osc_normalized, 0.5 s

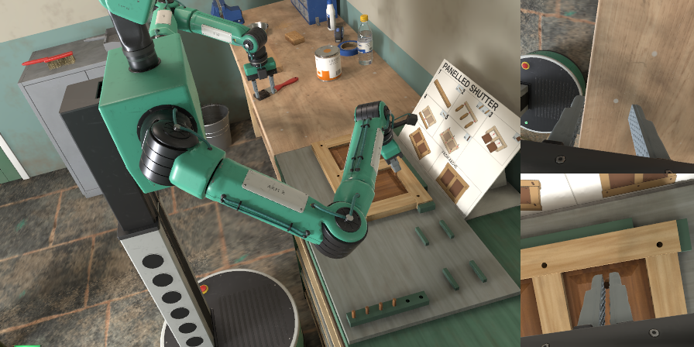R 651 -112 986, 33 0 -94, 0 -100 -1, 6. L 376 423 1028, 0 0 -100, 100 1 0, 50. Base. Camera 216 -1058 1870, 4 77 -64, 97 -19 -18

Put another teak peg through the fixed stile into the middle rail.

[0.192, 0.528, -0.010, 0.000, 0.000, 0.000, 1.00, 0.000, 0.003, -0.001, 0.000, 0.000, 0.000, 0.10, 0.000, 0.000, 0.000]
